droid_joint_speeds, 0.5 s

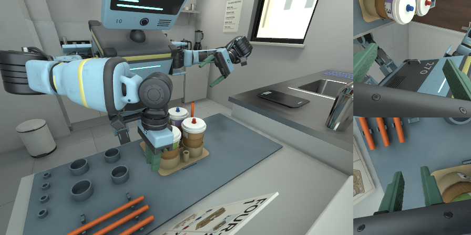R joints 130 29 -103 82 -83 90 -35, 581 -187 126, -2 -12 -99, -100 5 1, 25. L joints 119 75 -75 119 -34 71 -157, 381 206 275, -16 -83 -54, -23 -50 84, 97. Torso joints 375. Base. Camera 883 -322 446, -71 51 -48, 58 82 1

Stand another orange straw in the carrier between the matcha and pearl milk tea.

[-0.11, -0.20, -0.27, -0.18, -0.28, 0.12, 0.01, 0.77, 0.00, 0.00, 0.00, 0.00, 0.00, 0.00, 0.00, 0.12, 0.002, 0.000, 0.000, 0.000]
